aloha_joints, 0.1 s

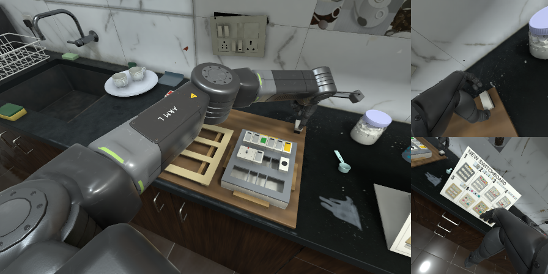R joints -32 69 69 120 91 -90 -1, 308 -465 225, 0 0 -100, 97 24 0, 96, tips 15 -12 123, 21 106 124, 4 106 125, -13 107 122, -28 104 102. L joints 90 9 -103 43 65 -59 64, 708 119 65, 0 0 -100, -95 -30 0, 59, tips 15 -10 125, 23 -84 126, 7 -84 125, -10 -40 66, -21 -39 59. Torso joints 307. Base. Head 38 44. Camera 71 48 540, 54 44 -72, 61 -79 -2
[1.569, 0.155, -1.794, 0.757, 1.143, -1.033, 1.108, 0.62, 0.015, -0.010, 0.125, 0.023, -0.084, 0.126, 0.007, -0.084, 0.125, -0.010, -0.040, 0.066, -0.021, -0.039, 0.059, -0.561, 1.203, 1.200, 2.091, 1.585, -1.566, -0.020, 1.00, 0.015, -0.012, 0.123, 0.021, 0.106, 0.124, 0.004, 0.106, 0.125, -0.013, 0.107, 0.122, -0.028, 0.104, 0.102, 0.307, 0.000, 0.000, 0.000, 0.662, 0.775]

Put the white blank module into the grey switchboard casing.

[1.561, 0.160, -1.796, 0.764, 1.135, -1.027, 1.117, 0.62, 0.015, -0.010, 0.125, 0.023, -0.084, 0.126, 0.007, -0.084, 0.125, -0.010, -0.040, 0.065, -0.021, -0.040, 0.059, -0.561, 1.203, 1.200, 2.091, 1.585, -1.566, -0.020, 1.00, 0.015, -0.012, 0.123, 0.021, 0.106, 0.124, 0.004, 0.106, 0.125, -0.013, 0.107, 0.122, -0.028, 0.104, 0.102, 0.307, 0.000, 0.000, 0.000, 0.661, 0.775]
